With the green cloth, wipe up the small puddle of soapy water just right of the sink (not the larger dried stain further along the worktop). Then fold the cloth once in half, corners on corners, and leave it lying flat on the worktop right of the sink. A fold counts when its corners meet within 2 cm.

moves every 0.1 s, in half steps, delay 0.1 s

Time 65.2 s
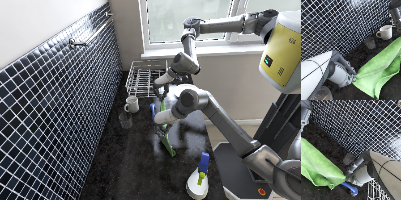C540 R504640421497600500400497492000t517542635i526555636m503551634r489550631e561577507 L502640362500600500599500485000t517459635i525446636m508446637r489449632e586617295

R484412503500500502500t506544475 L475410507500506500500t506456476
R487430505500500502500t506544475 L481428506t506456476
R493452504t506544475 L489452504500504502500t506456476
Rt506544475 L497476503t506456476
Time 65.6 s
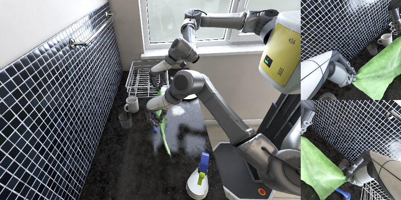C540 R500624422495600499400495492000t517542635i526554636m503551634r489550631e561566508 L497623363500600500598500481000t517459635i525446636m508446637r489449632e578607297

R502492502t506544475 Lt506456476
Rt506544475 Lt506456476
Rt506544475 Lt506456476
R502500502t506544475 Lt506456476
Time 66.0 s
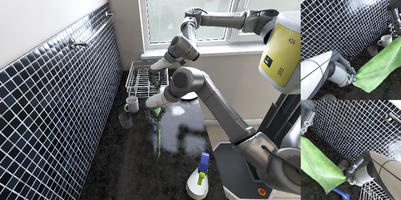C540 R500622422495600499400495492000t517542635i526554636m503551634r489550631e561564508 L497622363500600500598500480000t517459635i526446636m508446637r489449632e577606297

Rt506544475 Lt506456476
Rt506544475 Lt506456476
Rt506544475 Lt506456476
Rt506544475 Lt506456476
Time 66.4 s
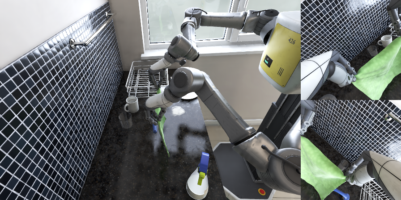C540 R500622422495600499400495492000t517542635i526554636m503551634r489550631e561564508 L497622363500600500598501480000t517459635i526446636m508446637r489449632e577606297

Rt506544475 Lt506456476
Rt506544475 Lt506456476
Rt506544475 Lt506456476
Rt506544475 Lt506456476
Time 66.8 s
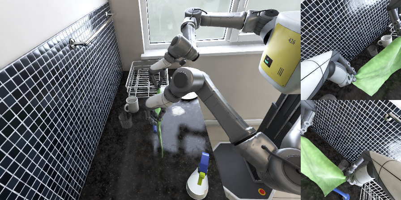C540 R500622422495600499400495492000t517542635i526554636m503551634r489550631e561564508 L497622363500600500598501480000t517459635i526446636m508446637r489449632e577606297

Rt506544475 Lt506456476
Rt506544475 Lt506456476
Rt506544475 Lt506456476
Rt506544475 Lt506456476
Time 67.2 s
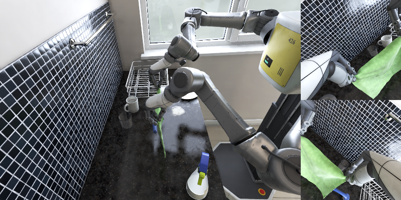C540 R500622422495600499400495492000t517542635i526554636m503551634r489550631e561564508 L497622363500600500598501480000t517459635i526446636m508446637r489449632e577606297

Rt506544475 Lt506456476
Rt506544475 Lt506456476
Rt506544475 Lt506456476
Rt506544475 Lt506456476
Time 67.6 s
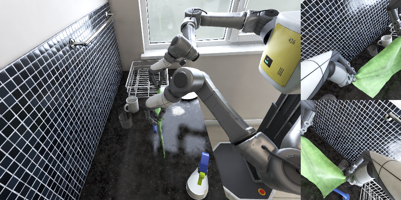C540 R500622422495600499400495492000t517542635i526554636m503551634r489550631e561564508 L497622363500600500598501480000t517459635i526446636m508446637r489449632e577606297

Rt506544475 Lt506456476
Rt506544475 Lt506456476
Rt506544475 Lt506456476
Rt506544475 Lt506456476
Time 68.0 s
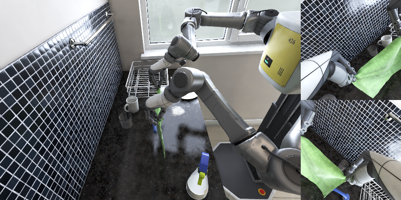C540 R500622422495600499400495492000t517542635i526554636m503551634r489550631e561564508 L497622363500600500598501480000t517459635i526446636m508446637r489449632e577606297

Rt506544475 Lt506456476
Rt506544475 Lt506456476
Rt506544475 Lt506456476
Rt506544475 Lt506456476
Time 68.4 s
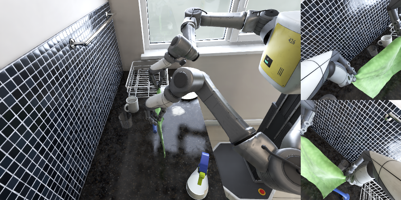C540 R500622422495600499400495492000t517542635i526554636m503551634r489550631e561564508 L497622363500600500598501480000t517459635i526446636m508446637r489449632e577606297

Rt506544475 Lt506456476
Rt506544475 Lt506456476
Rt506544475 Lt506456476
Rt506544475 Lt506456476
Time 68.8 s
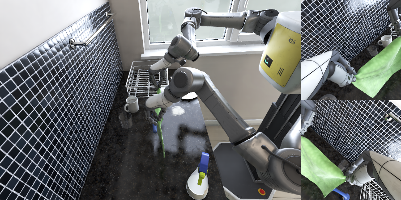C540 R500622422495600499400495492000t517542635i526554636m503551634r489550631e561564508 L497622363500600500598501480000t517459635i526446636m508446637r489449632e577606297

Rt506544475 Lt506456476
Rt506544475 Lt506456476
Rt506544475 Lt506456476
Rt506544475 Lt506456476
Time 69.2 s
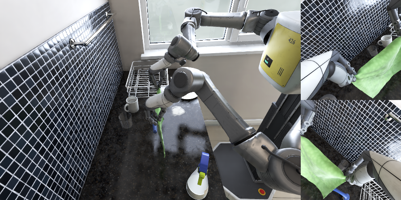C540 R500622422495600499400495492000t517542635i526554636m503551634r489550631e561564508 L497622363500600500598501480000t517459635i526446636m508446637r489449632e577606297

Rt506544475 Lt506456476
Rt506544475 Lt506456476
Rt506544475 Lt506456476
Rt506544475 Lt506456476
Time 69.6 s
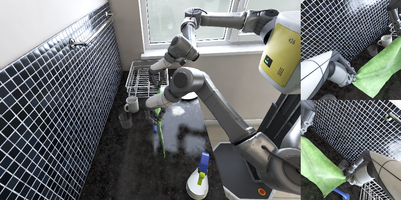C540 R500622422495600499400495492000t517542635i526554636m503551634r489550631e561564508 L497622363500600500598501480000t517459635i526446636m508446637r489449632e577606297

Rt506544475 Lt506456476
Rt506544475 Lt506456476
Rt506544475 Lt506456476
Rt506544475 Lt506456476
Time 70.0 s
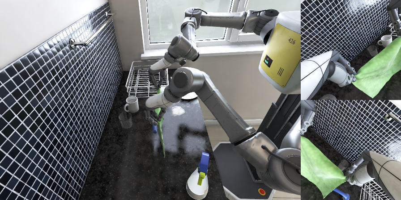C540 R500622422495600499400495492000t517542635i526554636m503551634r489550631e561564508 L497622363500600500598501480000t517459635i526446636m508446637r489449632e577606297

Rt506544475 Lt506456476
Rt506544475 Lt506456476
Rt506544475 Lt506456476
Rt506544475 Lt506456476
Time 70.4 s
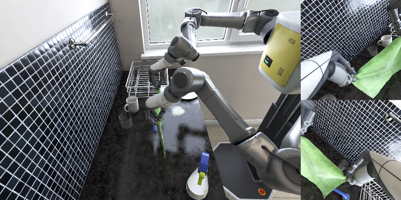C540 R500622422495600499400495492000t517542635i526554636m503551634r489550631e561564508 L497622363500600500598501480000t517459635i526446636m508446637r489449632e577606297

Rt506544475 Lt506456476
Rt506544475 Lt506456476
Rt506544475 Lt506456476
Rt506544475 Lt506456476
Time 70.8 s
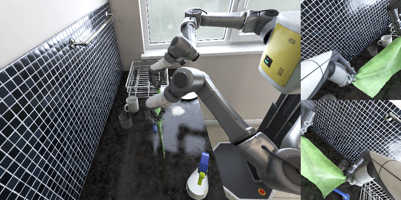C540 R500622422495600499400495492000t517542635i526554636m503551634r489550631e561564508 L497622363500600500598501480000t517459635i526446636m508446637r489449632e577606297

Rt506544475 Lt506456476
Rt506544475 Lt506456476
Rt506544475 Lt506456476
Rt506544475 Lt506456476
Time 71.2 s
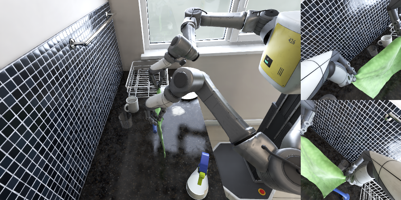C540 R500622422495600499400495492000t517542635i526554636m503551634r489550631e561564508 L497622363500600500598501480000t517459635i526446636m508446637r489449632e577606297

Rt506544475 Lt506456476
Rt506544475 Lt506456476
Rt506544475 Lt506456476
Rt506544475 Lt506456476
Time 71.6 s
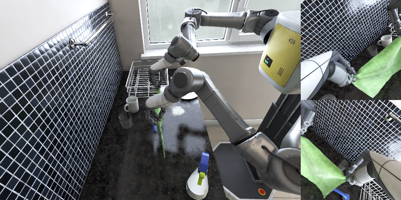C540 R500622422495600499400495492000t517542635i526554636m503551634r489550631e561564508 L497622363500600500598501480000t517459635i526445636m508446637r489449632e577606297

Rt506544475 Lt506456476
Rt506544475 Lt506456476
Rt506544475 Lt506456476
Rt506544475 Lt506456476
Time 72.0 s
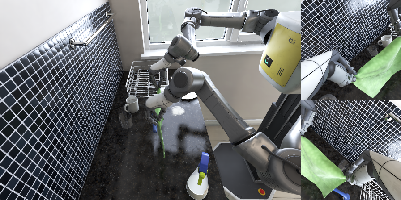C540 R500622422495600499400495492000t517542635i526554636m503551634r489550631e561564508 L497622363500600500598501480000t517459635i526445636m508446637r489449632e577606297

Rt506544475 Lt506456476
Rt506544475 Lt506456476
Rt506544475 Lt506456476
Rt506544475 Lt506456476
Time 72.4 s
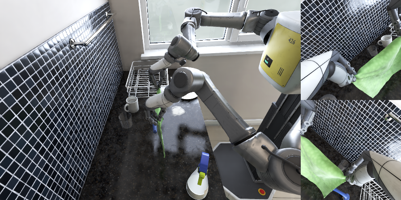C540 R500622422495600499400495492000t517542635i526554636m503551634r489550631e561564508 L497622363500600500598501480000t517459635i526445636m508446637r489449632e577606297

Rt506544475 Lt506456476
Rt506544475 Lt506456476
Rt506544475 Lt506456476
Rt506544475 Lt506456476
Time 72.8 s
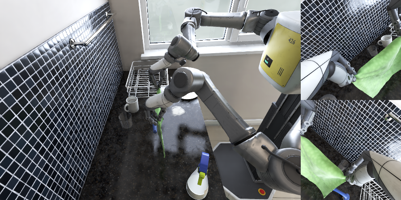C540 R500622422495600499400495492000t517542635i526554636m503551634r489550631e561564508 L497622363500600500598501480000t517459635i526445636m508446637r489449632e577606297

Rt506544475 Lt506456475
Rt506544475 Lt506456475
Rt506544475 Lt506456476
Rt506544475 Lt506456476
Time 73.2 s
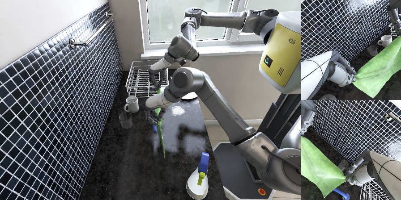C540 R500622422495600499400495492000t517542635i526554636m503551634r489550631e561564508 L497622363500600500598501480000t517459635i526445636m508446637r489449632e577606297

Rt506544475 Lt506456476
Rt506544475 Lt506456475
R511504502t506544475 L509504502t506456475
R525516501t506544475 L523516501500500498500t506456475
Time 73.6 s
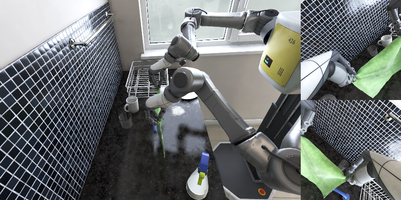C540 R500623422495600499400495492000t517542635i526554636m503551634r489550631e561565508 L497622363500600500598501480000t517459635i526445636m508445637r489449632e578606297

R543528501500502498500t506544475 L543528501499500496500t506456476
R561536499t506544475e502520508 L561534499497502495500t506456476
R575536498501502496500t506544475e499518506 L575536498498502492500t506456476
R581530497501502496500t506544475e498520502 L582532499498502492500t506456475
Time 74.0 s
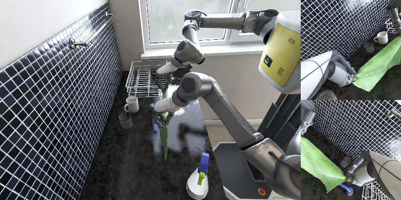C540 R512630421497600499400497493000t517542635i526554636m503551634r489550631e562568510 L509630362503600499598497480000t517459635i526445636m508445637r489449632e584610292

R581532497501502496500t506544475e500526502 L580532499498500492500t506456475
R575538498501502496500t506544475e500528500 L575538498498500492500t506456475e537516480
R569548500501502494500t506544475e502536500 L569548500498502492500t506456476
R563554499501502494500t506544475e501540496 L563554499498502492500t506456476
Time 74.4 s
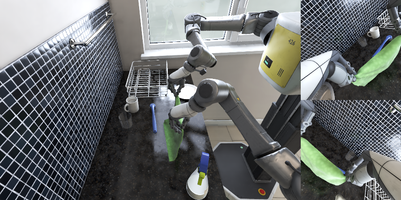C540 R526636420499600500400499494000t517542635i526554636m503551634r489550631e562573511 L523637361507600498598493480000t517459635i526445636m508446637r489449632e591614288

R563564499t506544475e501548496 L561564499498502492500t506456475
R559564500501502496500t506544475e502552491 L559562500498502492500t506456475
R557560498499502494500t506544475e504548491 L557558500498502492500t506456475
R559562498501502494500t506544475 L557560500498502492500t506456476
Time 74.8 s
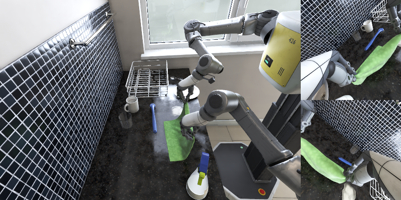C540 R540652419503600500400503496000t517542635i526554636m503551634r489550631e563585509 L537652360513599497597487478000t517459635i526445636m508446637r489449632e603620284

R555556500501502496500t506544475 L553556501498500492500t506456476
R543542501t506544475 L543542501499500494500t506456475
R529528502500500498500t506544475 L529526502t506456475
Rt506544475 L513512501t506456475
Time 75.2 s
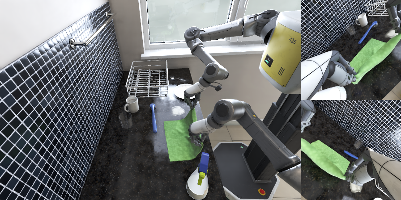C540 R549661419505600500400505497000t517542635i526554636m503551634r489550631e564592508 L546661360516599496596483478000t517459635i526445636m508446637r489449632e609624283

R504502501t506544475 Lt506456475
Rt506544475 Lt506456476
Rt506544475 Lt506456476
Rt506544475 Lt506456475
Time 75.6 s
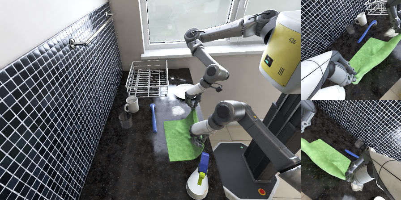C540 R550662419505600500400505497000t517542635i526554636m503551634r489550631e564594507 L546662360517599496596483478000t517459635i526445636m508446637r489449632e611625283

Rt506544475 Lt506456475
Rt506544475 Lt506456475
Rt506544475 Lt506456475
Rt506544475 Lt506456476
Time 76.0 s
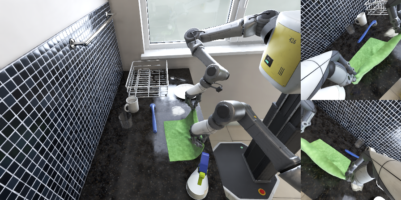C540 R550662419505600500400505497000t517542635i526554636m503551634r489550631e564594507 L546662360517599496596483478000t517459635i526445636m508446637r489449632e611625283

Rt506544475 Lt506456476
Rt506544475 Lt506456475
Rt506544475 Lt506456475
Rt506544475 Lt506456475
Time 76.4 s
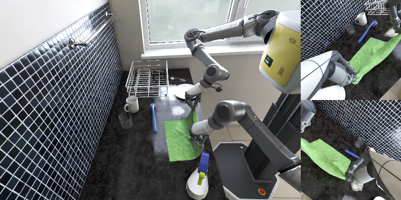C540 R550662419505600500400505497000t517542635i526554636m503551634r489550631e564594507 L546662360517599496596483478000t517459635i526445636m508446637r489449632e611625283

Rt506544475 Lt506456475
Rt506544475 Lt506456476
Rt506544475 Lt506456476
Rt506544475 Lt506456475
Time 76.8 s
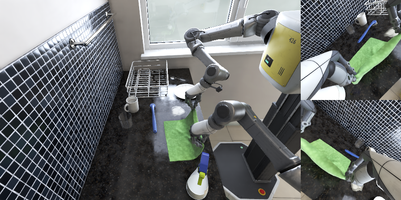C540 R550662419505600500400505497000t517542635i526554636m503551634r489550631e564594507 L546662360517599496596483478000t517459635i526445636m508446637r489449632e611625283

Rt506544475 Lt506456475
Rt506544475 Lt506456475
Rt506544475 Lt506456476
Rt506544475 Lt506456476
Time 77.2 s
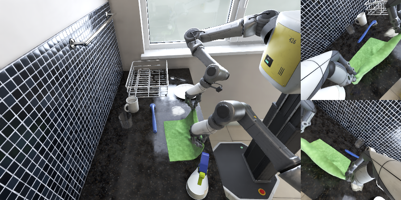C540 R550662419505600500400505497000t517542635i526554636m503551634r489550631e564594507 L546662360517599496596483478000t517459635i526445636m508446637r489449632e611625283

Rt506544475 Lt506456475
Rt506544475 Lt506456475
Rt506544475 Lt506456475
Rt506544475 Lt506456476
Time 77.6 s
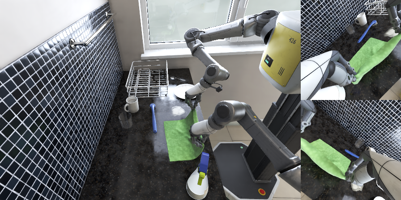C540 R550662419505600500400505497000t517542635i526554636m503551634r489550631e564594507 L546662360517599496596483478000t517459635i526445636m508446637r489449632e611625283

Rt506544475 Lt506456476
Rt506544475 Lt506456475
Rt506544475 Lt506456475
Rt506544475 Lt506456475
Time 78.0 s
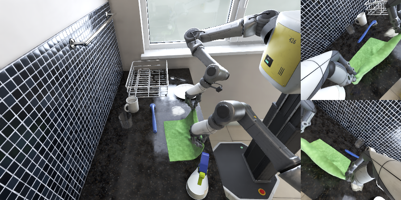C540 R550662419505600500400505497000t517542635i526554636m503551634r489550631e564594507 L546662360517599496596483478000t517459635i526445636m508446637r489449632e611625283

Rt506544475 Lt506456476
Rt506544475 Lt506456476
Rt506544475 Lt506456475
Rt506544475 Lt506456475
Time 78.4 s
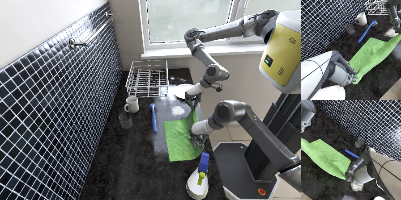C540 R550662419505600500400505497000t517542635i526554636m503551634r489550631e564594507 L546662360517599496596483478000t517459635i526445636m508445637r489449632e611625283

Rt506544475 Lt506456475
Rt506544475 Lt506456476
Rt506544475 Lt506456476
Rt506544475 Lt506456475
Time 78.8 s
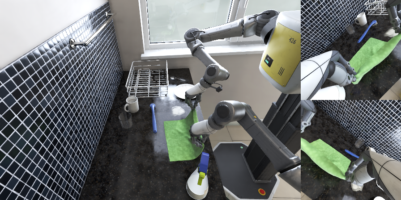C540 R550662419505600500400505497000t517542635i526554636m503551634r489550631e564594507 L546662360517599496596483478000t517459635i526445636m508445637r489449632e611625283

Rt506544475 Lt506456475
Rt506544475 Lt506456475
Rt506544475 Lt506456476
Rt506544475 Lt506456476
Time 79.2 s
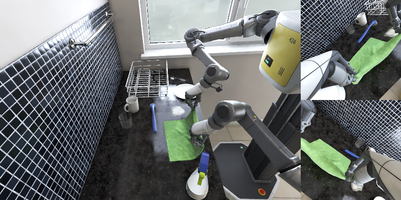C540 R550662419505600500400505497000t517542635i526554636m503551634r489550631e564594507 L546662360517599496596483478000t517459635i526445636m508446637r489449632e611625283

Rt506544475 Lt506456475
Rt506544475 Lt506456475
Rt506544475 Lt506456475
Rt506544475 Lt506456476
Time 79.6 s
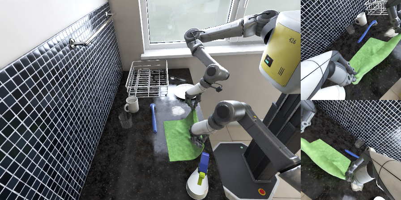C540 R550662419505600500400505497000t517542635i526554636m503551634r489550631e564594507 L546662360517599496596483478000t517459635i526445636m508446637r489449632e611625283

Rt506544475 Lt506456476
Rt506544475 Lt506456475
Rt506544475 Lt506456475
Rt506544475 Lt506456475
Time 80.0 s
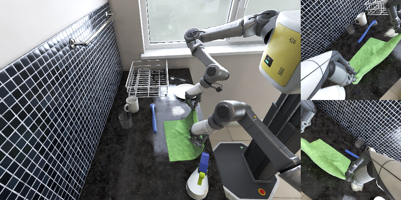C540 R550662419505600500400505497000t517542635i526554636m503551634r489550631e564594507 L546662360517599496596483478000t517459635i526445636m508446637r489449632e611625283

Rt506544475 Lt506456475
Rt506544475 Lt506456476
Rt506544475 Lt506456476
Rt506544475 Lt506456475
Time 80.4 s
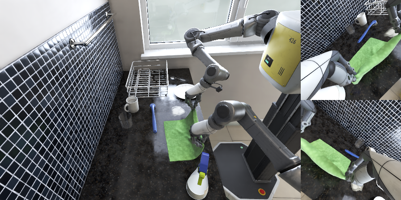C540 R550662419505600500400505497000t517542635i526554636m503551634r489550631e564594507 L546662360517599496596483478000t517459635i526445636m508445637r489449632e611625283

Rt506544475 Lt506456475
Rt506544475 Lt506456475
Rt506544475 Lt506456475
Rt506544475 Lt506456476
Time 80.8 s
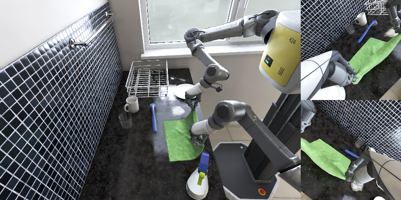C540 R550662419505600500400505497000t517542635i526554636m503551634r489550631e564594507 L546662360517599496596483478000t517459635i526445636m508446637r489449632e611625283

R492498502t506544475 L494496501t506456476
R472496502t506544475 L478494501500496502500t506456475
R449498503500498500500t506544475e497482505 L459502501501492504500t506456475
R431504502t506544475e497482503 L447518499499490504500t506456475
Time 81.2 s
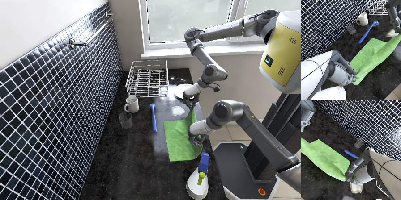C540 R546662419506600500400506496000t517542635i526554636m503551634r489550631e564593508 L543661360516599497597484479000t517459635i526445636m508445637r489449632e609625284

R427516501498496502500t506544475e498492500 L442536498499490504500t506456476
R431536500498496502500t506544475e501512494 L444548498501490506500t506456476
R439552501t506544475e502524489 L449550499502488508500t506456476
R443558500498496500500t506544475e503530485 L451550498500488508500t506456475
